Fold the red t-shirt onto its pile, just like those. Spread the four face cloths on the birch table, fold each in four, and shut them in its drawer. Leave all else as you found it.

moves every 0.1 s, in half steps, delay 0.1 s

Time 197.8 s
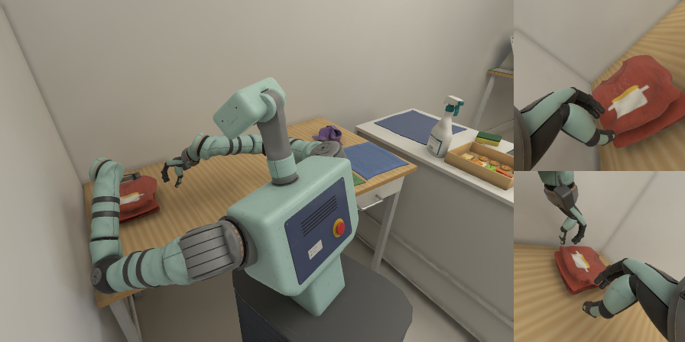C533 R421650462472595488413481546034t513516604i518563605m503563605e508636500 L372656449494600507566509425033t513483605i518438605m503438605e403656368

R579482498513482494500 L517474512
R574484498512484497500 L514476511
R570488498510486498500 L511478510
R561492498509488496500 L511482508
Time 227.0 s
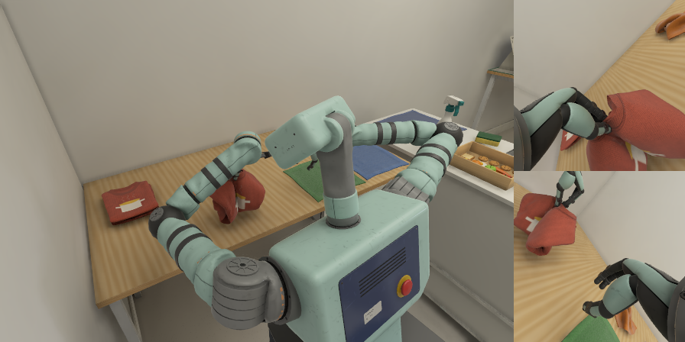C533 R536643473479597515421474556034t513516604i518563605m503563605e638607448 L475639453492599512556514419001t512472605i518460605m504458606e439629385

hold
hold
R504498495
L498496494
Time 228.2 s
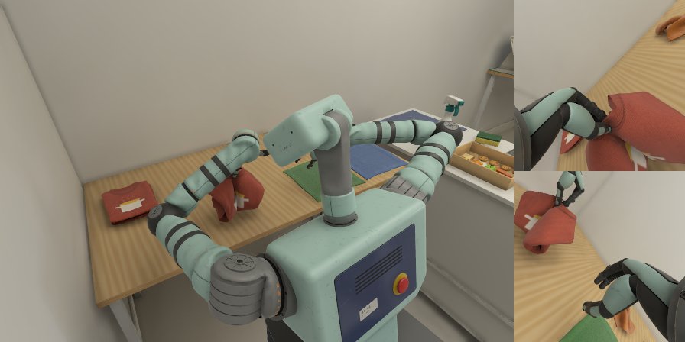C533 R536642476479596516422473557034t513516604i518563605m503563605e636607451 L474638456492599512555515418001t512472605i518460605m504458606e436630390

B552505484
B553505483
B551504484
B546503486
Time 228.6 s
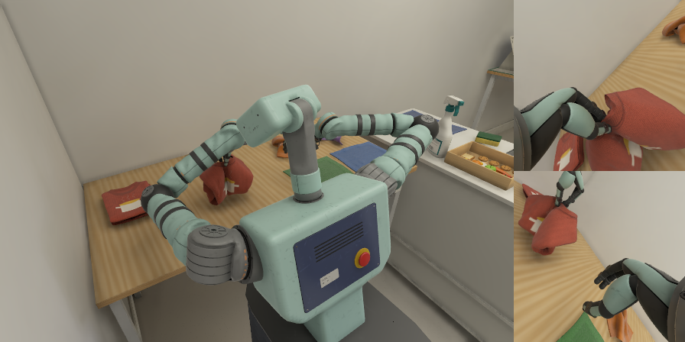C533 R527643495480597516425474561034t513516604i518563605m503563605e627607464 L464640479493599512551514415001t512472605i518460605m504458606e425630413

B537503488
B526503492
B513501496
hold
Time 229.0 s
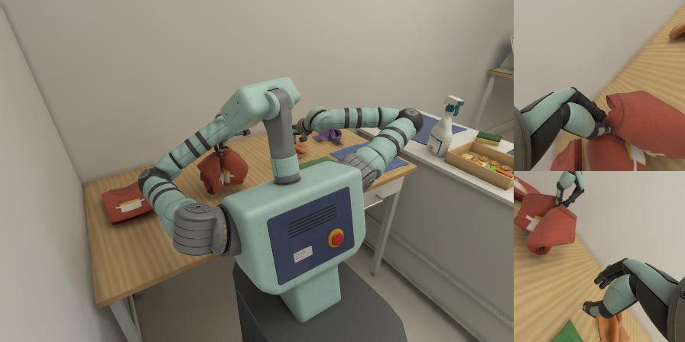C533 R522644510481597517427474563034t513516604i518563605m503563605e621606474 L459640495493599512548514413001t512472605i518460605m504458606e417629431

hold
R506496495
hold
hold
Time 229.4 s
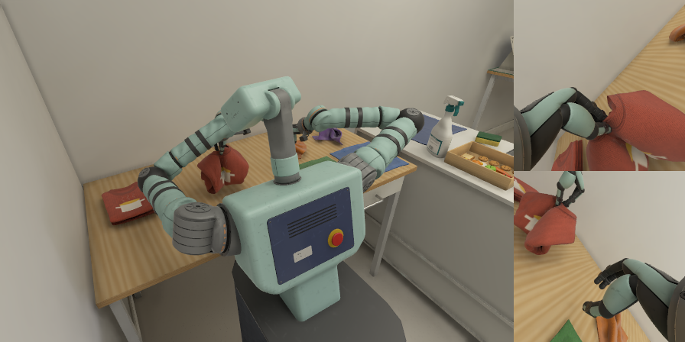C533 R523643509480596518427474563034t513516604i518563605m503563605e621606475 L460638495493599513548515413001t512472605i518460605m504458606e416629432

hold
hold
hold
hold
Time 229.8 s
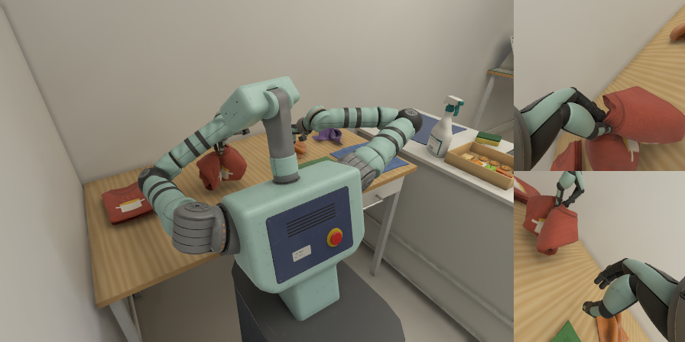C533 R522643510481597517427474564034t513516604i518563605m503563605e621607475 L459639496493599512548514413001t512472605i518460605m504458606e416629432

hold
E491501
E469506
E442512
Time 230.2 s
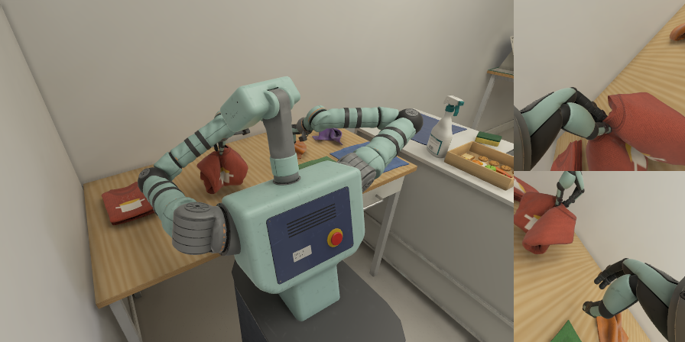C533 R522643509481597517427474564034t513516604i518563605m503563605e621607475 L459639495493599512548514413001t512472605i518460605m504458606e416629432

E426515
E432513
hold
hold
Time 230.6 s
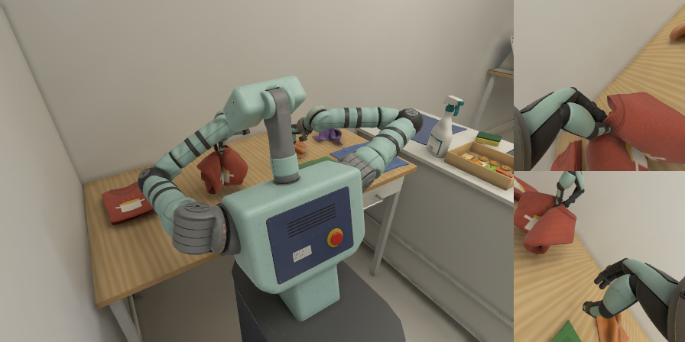C533 R522643509481597517427474564034t513516604i518563605m503563605e621607475 L459639495493599512548514413001t512472605i518460605m504458606e416629432

hold
hold
hold
hold
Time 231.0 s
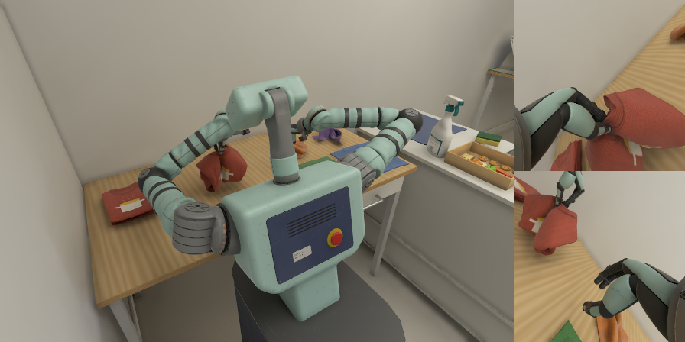C533 R522643509481597517427474564034t513516604i518563605m503563605e621607475 L459639495493599512548514413001t512472605i518460605m504458606e416629432

hold
hold
hold
hold
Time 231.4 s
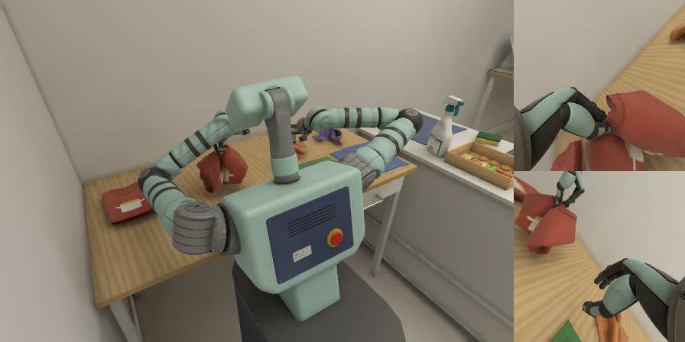C533 R522643509481597517427474564034t513516604i518563605m503563605e621607475 L459639495493599512548514413001t512472605i518460605m504458606e416629432

hold
hold
hold
hold
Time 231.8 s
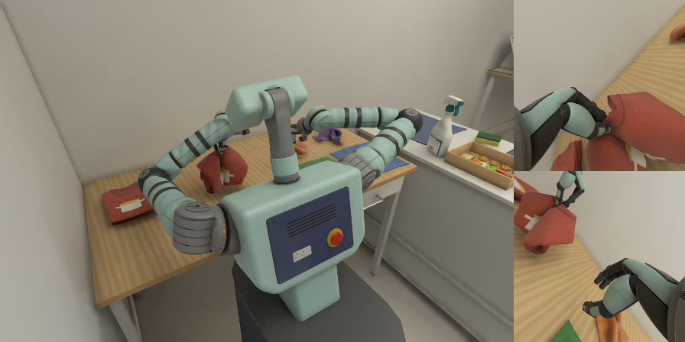C533 R522643509481597517427474564034t513516604i518563605m503563605e621607475 L459639495493599512548514413001t512472605i518460605m504458606e416629432

hold
hold
hold
hold
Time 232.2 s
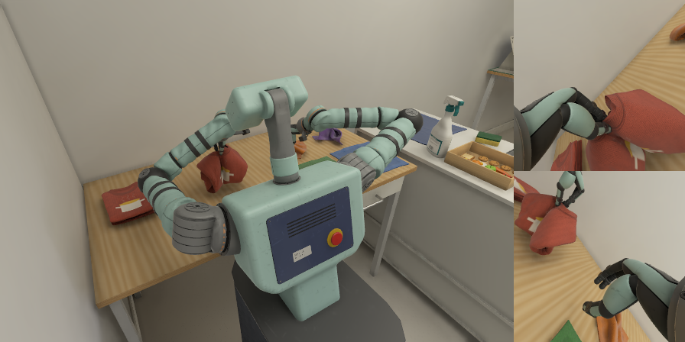C533 R522643509481597517427474564034t513516604i518563605m503563605e621607475 L459639495493599512548514413001t512472605i518460605m504458606e416629432

hold
hold
hold
hold
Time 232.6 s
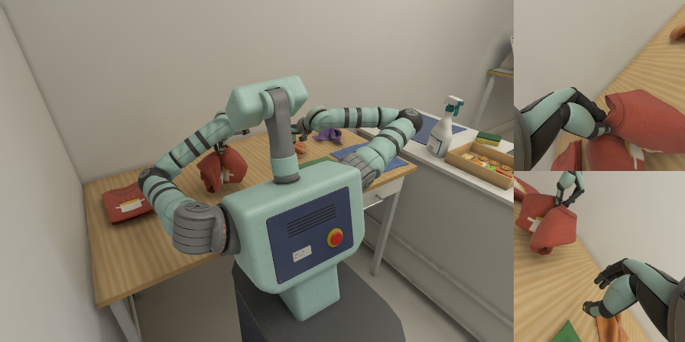C533 R522643509481597517427474564034t513516604i518563605m503563605e621607475 L459639495493599512548514413001t512472605i518460605m504458606e416629432

hold
hold
hold
L498508499498500499500
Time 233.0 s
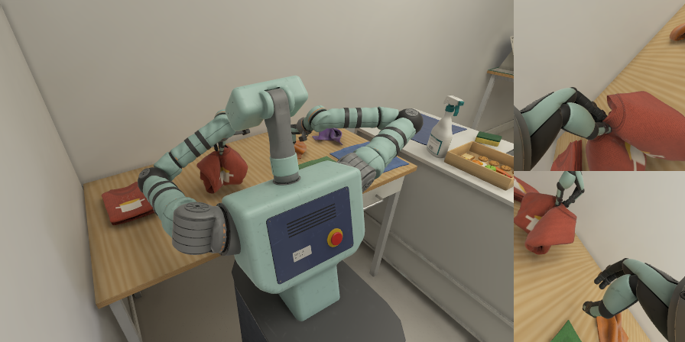C533 R522643509481597517427474564034t513516604i518563605m503563605e621607475 L459639495493599512548514413001t512472605i518460605m504458606e416629432

L496518503
L495524504497498498500
L494528506
L492528509497500498500
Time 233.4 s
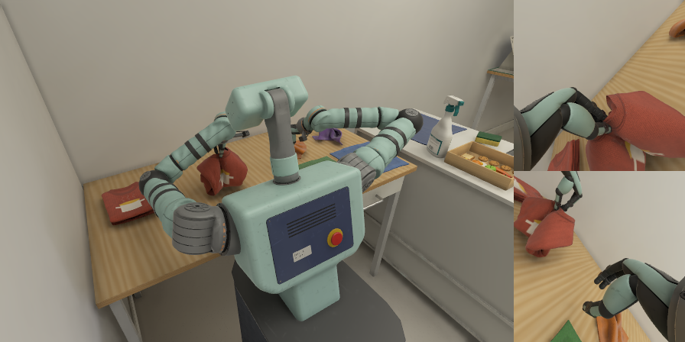C533 R522643509481597517427474564034t513516604i518563605m503563605e621607475 L459643496494599510549512413001t512472605i518460605m504458606e417632432

L489528512
L488528518498500499500
L485528523
L483528527
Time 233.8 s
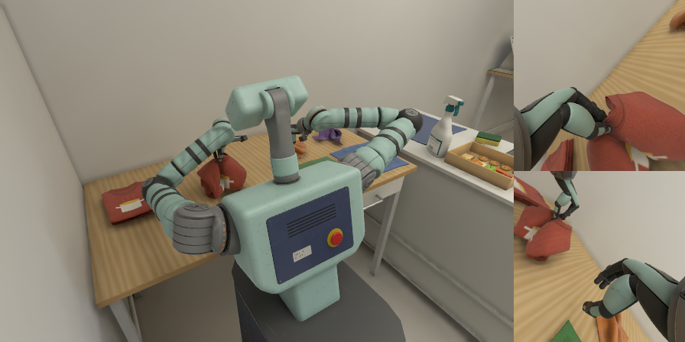C533 R522643509481597517427474564034t513516604i518563605m503563605e621607475 L456650500495600508549509413001t512472605i518460605m504458606e418638431

L481528530498500499500
L480528532
L480528532499500497500
L480530532
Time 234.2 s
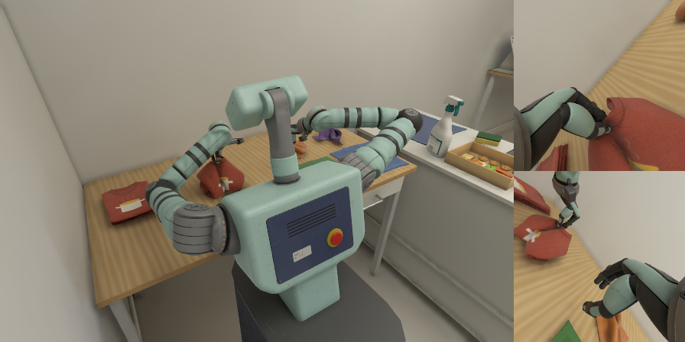C533 R522643509481597517427474564034t513516604i518563605m503563605e621607475 L452657507496600506549507413001t512472605i518460605m504458606e420642431

L479530529500500500500
L482530529500500500500
L483528527499500497500
L483528527
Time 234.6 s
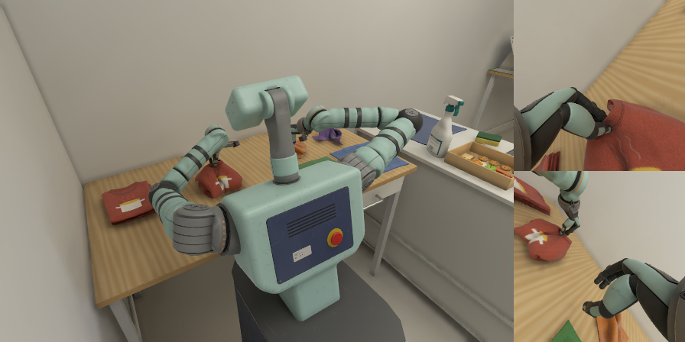C533 R522643509481597517427474564034t513516604i518563605m503563605e621607475 L448665515497600505549506413001t512472605i518460605m504458606e422644432

L483526527500500500500
L484524525498500499500
L486524522
L487522520498500499500
